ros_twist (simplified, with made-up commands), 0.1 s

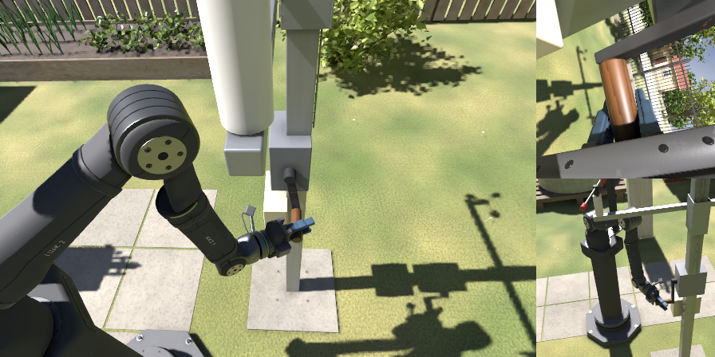R 191 626 766, 25 95 -16, 13 13 98, 27. Camera 467 276 1462, -51 42 -75, 67 74 -4

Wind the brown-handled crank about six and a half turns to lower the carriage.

twist: {linear: {x: -0.173, y: -0.173, z: 0.020}, angular: {x: 0.00, y: 0.00, z: 0.00}}
gripper: {position: 0.000}
